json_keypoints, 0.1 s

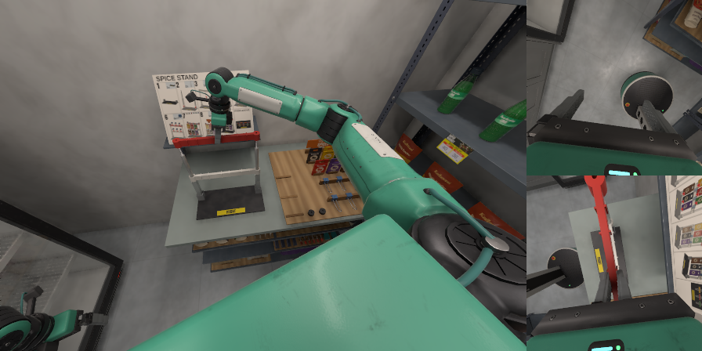R 697 -113 1236, 6 22 -97, 96 -29 -1, 12. L 344 439 987, 0 0 -100, 0 -100 0, 110. Base. Head -26 49. Camera 126 -32 1653, 59 -29 -75, -43 -90 0
{"right": {"points": [690.2, -138.8, 1353.0, 682.1, -108.2, 1236.2, 712.3, -117.3, 1236.0]}, "left": {"points": [343.8, 438.8, 1107.3, 343.6, 373.9, 987.3, 343.5, 503.9, 987.3]}, "base": [0.0, 0.0, 0.000], "head": [-0.447, 0.850]}

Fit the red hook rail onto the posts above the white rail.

{"right": {"points": [690.3, -138.0, 1351.1, 687.5, -109.0, 1234.2, 707.0, -114.8, 1234.1]}, "left": {"points": [343.7, 438.6, 1107.4, 343.6, 373.8, 987.3, 343.4, 503.8, 987.5]}, "head": [-0.445, 0.852]}
